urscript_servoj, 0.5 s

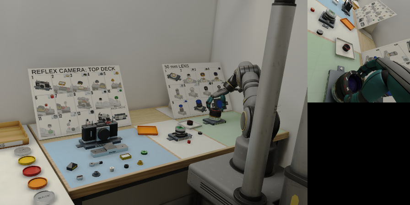R joints 37 59 -13 46 48 85 -106, 518 -279 71, 0 0 -100, 60 80 0, 49, tips 12 9 105, 18 71 105, 3 71 105. Torso joints 473. Base. Camera -488 790 499, 80 -54 -28, -55 -84 6
servoj([0.6448, 1.0311, -0.2312, 0.7984, 0.8412, 1.4829, -1.8551])
rq_move(100)
set_thumb([0.012, 0.009, 0.105])
set_index([0.018, 0.071, 0.105])
set_middle([0.003, 0.071, 0.105])
set_torso([0.473])
set_base([0.000, 0.000, 0.0000])

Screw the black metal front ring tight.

servoj([0.5141, 0.7015, -0.3032, 1.3849, 0.9659, 0.9235, -1.5308])
rq_move(148)
set_thumb([0.014, 0.037, 0.099])
set_index([0.018, 0.050, 0.102])
set_middle([0.003, 0.061, 0.103])
set_base([0.000, 0.000, 0.0002])
